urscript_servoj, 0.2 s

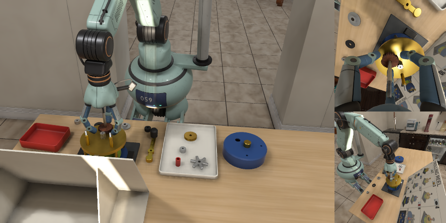R joints -1 24 83 -1 62 -6, 531 3 111, 0 -1 -100, 99 12 0, 51, tips 0 -34 147, 29 17 147, -29 17 147. Torso joints 158. Base. Camera 1197 334 661, -80 -18 -57, -22 98 0
servoj([-0.0093, 0.4124, 1.4464, -0.0114, 1.0861, -0.1015])
rq_move(163)
set_thumb([0.000, -0.034, 0.147])
set_index([0.029, 0.017, 0.147])
set_middle([-0.029, 0.017, 0.147])
set_torso([0.158])
set_base([0.000, 0.000, 0.0000])

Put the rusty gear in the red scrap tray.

servoj([-0.0093, 0.4114, 1.4475, -0.0113, 1.0858, -0.1014])
rq_move(176)
set_thumb([0.000, -0.028, 0.147])
set_index([0.025, 0.014, 0.147])
set_middle([-0.025, 0.015, 0.147])
